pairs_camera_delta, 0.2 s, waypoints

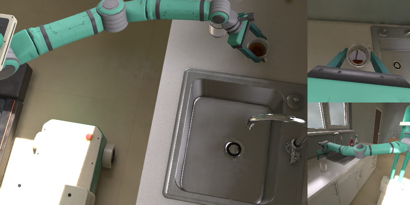R 419 -211 1737, 67 43 60, -32 90 -28, 87. Camera 2585, -7 -32 -94

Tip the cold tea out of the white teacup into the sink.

position x=-22 y=+32 z=-26 rotation rx=-0.1 ry=+1.5 rz=+4.8 grip=-10
